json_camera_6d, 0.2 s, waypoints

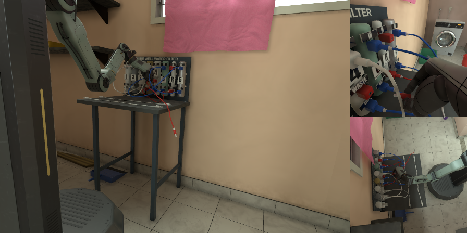R -187 -265 1343, 18 74 65, 91 13 -39, 0, tips 17 44 148, 22 70 150, 8 54 76, -14 51 67. Base. Camera 887, 5 -98 -20
{"arm": {"position": [-0.187, -0.265, 1.343], "rotation": [0.375, -0.662, 0.648, 0.910, 0.130, -0.393], "gripper": 0.000, "thumb": [0.017, 0.044, 0.148], "index": [0.022, 0.070, 0.150], "middle": [0.008, 0.054, 0.076], "ring": [-0.014, 0.051, 0.067]}, "base": [0.000, 0.000, 0.000]}

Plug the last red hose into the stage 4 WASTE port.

{"arm": {"position": [-0.185, -0.269, 1.374], "rotation": [0.372, -0.668, 0.645, 0.911, 0.130, -0.391], "gripper": 0.000, "thumb": [0.021, 0.063, 0.141], "index": [0.025, 0.053, 0.144], "middle": [0.008, 0.054, 0.076], "ring": [-0.014, 0.051, 0.068]}, "base": [0.000, 0.000, 0.000]}
